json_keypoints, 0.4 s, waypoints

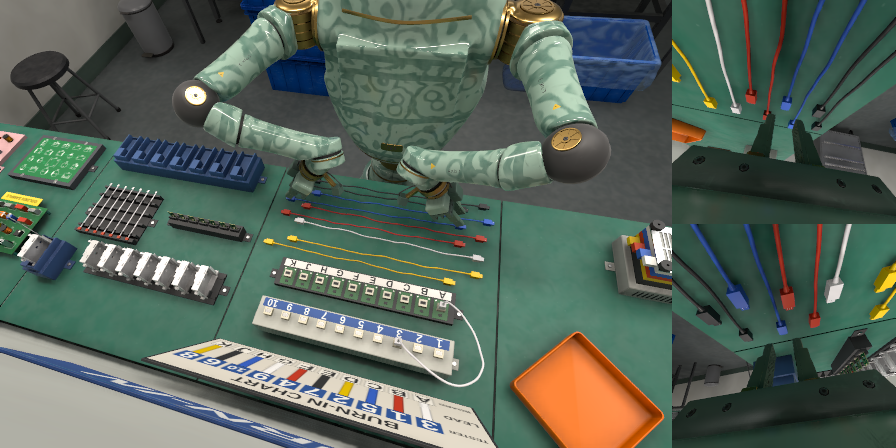R 306 -249 50, 1 -58 -82, 100 1 1, 26. L 300 201 51, 1 59 -81, -100 0 0, 26. Base. Camera 812 88 818, -47 -21 -86, -26 96 -9
{"right": {"points": [304.0, -180.0, 148.0, 282.8, -249.4, 49.8, 328.4, -248.8, 50.1]}, "left": {"points": [299.6, 130.8, 147.9, 277.6, 201.4, 50.7, 323.1, 201.2, 50.9]}, "base": [0.0, 0.0, 0.000]}

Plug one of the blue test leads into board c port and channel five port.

{"right": {"points": [303.2, -179.9, 142.1, 281.8, -249.4, 43.9, 327.4, -248.9, 44.3]}, "left": {"points": [299.6, 131.0, 141.6, 277.2, 201.1, 44.1, 322.8, 201.1, 44.3]}}
